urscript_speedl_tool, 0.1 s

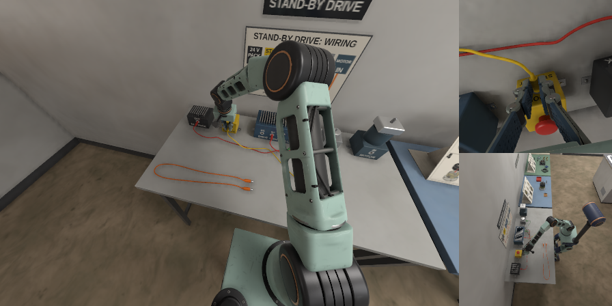R -8 581 631, 7 94 34, -97 -1 25, 13. Base. Camera 643, 0 79 61, 100 0 0

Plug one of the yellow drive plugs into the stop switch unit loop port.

speedl(in_tool([-0.014, 0.003, 0.001, 0.01, 0.02, 0.03]), a=5)
rq_move(197)
set_base([0.000, 0.000, 0.00])
